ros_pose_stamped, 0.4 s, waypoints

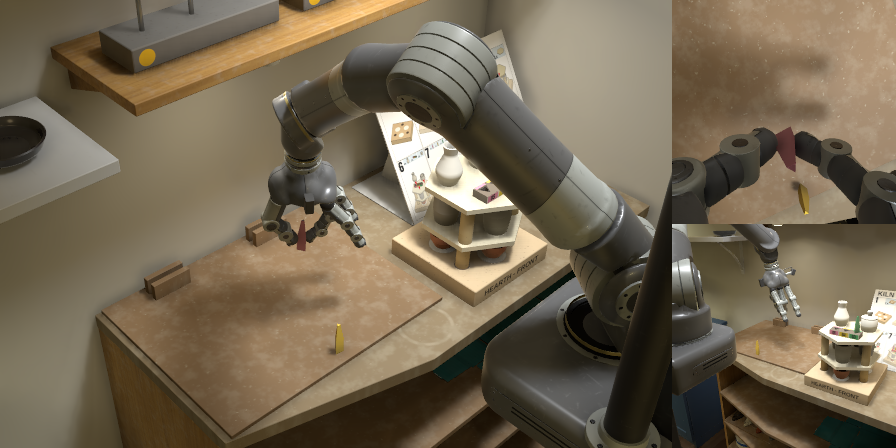R 611 92 179, 17 -10 -98, -51 -86 0, 9, tips 0 -17 175, 30 99 175, 0 15 177, -30 99 175. Base. Camera -350 920 1163, 58 -55 -60, -69 -73 1
pose: {position: {x: 0.6105, y: 0.0923, z: 0.1789}, orientation: {x: 0.960, y: -0.262, z: 0.093, w: 0.027}}
gripper: {position: 0.0094}
thumb: {thumb_x: 0.0000, thumb_y: -0.0172, thumb_z: 0.1752}
index: {index_x: 0.0303, index_y: 0.0995, index_z: 0.1748}
middle: {middle_x: 0.0000, middle_y: 0.0155, middle_z: 0.1773}
ring: {ring_x: -0.0303, ring_y: 0.0993, ring_z: 0.1749}
base: {forward: 0.0000, left: 0.0000, turn_left: 0.000}

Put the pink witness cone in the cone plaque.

pose: {position: {x: 0.5166, y: -0.0159, z: 0.2324}, orientation: {x: 0.958, y: -0.269, z: 0.088, w: 0.034}}
gripper: {position: 0.0000}
thumb: {thumb_x: 0.0000, thumb_y: -0.0103, thumb_z: 0.1721}
index: {index_x: 0.0303, index_y: 0.0993, index_z: 0.1749}
middle: {middle_x: 0.0000, middle_y: 0.0036, middle_z: 0.1728}
ring: {ring_x: -0.0303, ring_y: 0.0992, ring_z: 0.1750}
base: {forward: -0.0002, left: 0.0000, turn_left: 0.000}
